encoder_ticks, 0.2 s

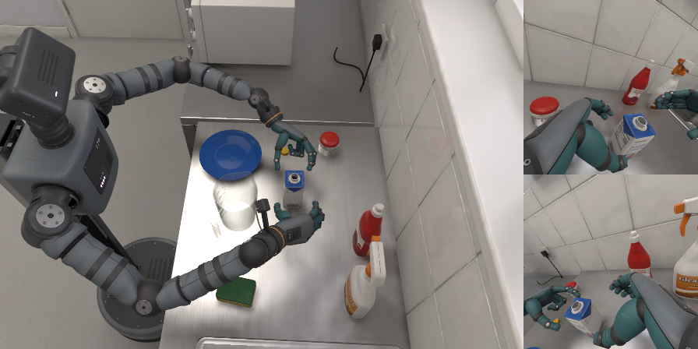R joints 58 28 -37 73 -102 54 -143, 606 -45 145, -3 82 -58, 100 4 0, 81, tips 15 -1 124, 21 95 126, 4 95 126, -12 95 122, -27 96 106. L joints 69 46 -73 73 112 -32 25, 601 111 100, 2 -82 -57, -100 -2 0, 75, tips 15 -2 125, 24 -92 125, 7 -92 125, -10 -40 66, -21 -39 60. Torso joints 755. Camera 545 -541 1059, -3 54 -84, 100 5 -1
2703,2367,1623,2882,886,2665,424,81,15,-1,124,21,95,126,4,95,126,-12,95,122,-27,96,106,2831,2575,1222,2884,3327,1688,2329,75,15,-2,125,24,-92,125,7,-92,125,-10,-40,66,-21,-39,60,755

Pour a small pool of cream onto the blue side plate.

2703,2367,1623,2882,886,2665,424,81,15,-1,124,21,95,126,4,95,126,-12,95,122,-27,96,106,2816,2538,1196,2886,3286,1739,2366,72,15,-4,124,24,-91,125,7,-90,125,-10,-40,66,-21,-39,60,755
